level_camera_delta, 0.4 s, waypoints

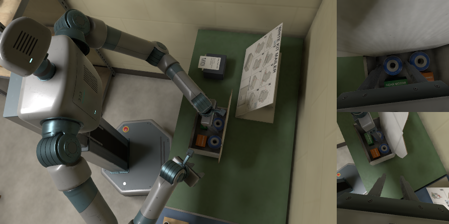R -98 1283 210, 27 95 17, 69 -7 -72, 50. L 6 1453 479, 25 97 -6, -24 0 -97, 82. Camera 1483, -16 92 35, 99 17 0

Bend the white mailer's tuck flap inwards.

R577497507499437510500 L472361518496526497500
